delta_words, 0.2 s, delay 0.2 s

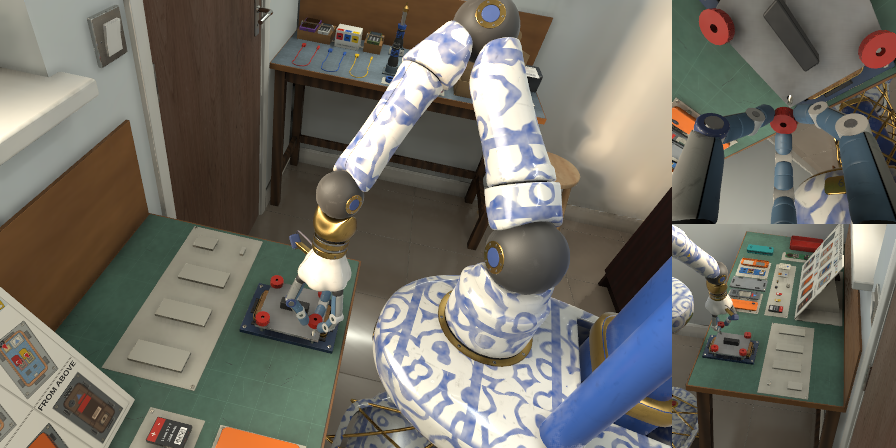R 48 659 475, -5 97 -22, 99 8 14, 21, tips 0 -19 146, 17 9 146, -16 9 147. Base. Camera 737, 9 66 74, 99 -13 0

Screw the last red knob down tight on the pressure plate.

R right 2 down 20 away 1 tipaway 1 close 15t500506498i492495496m507495497 B500500500
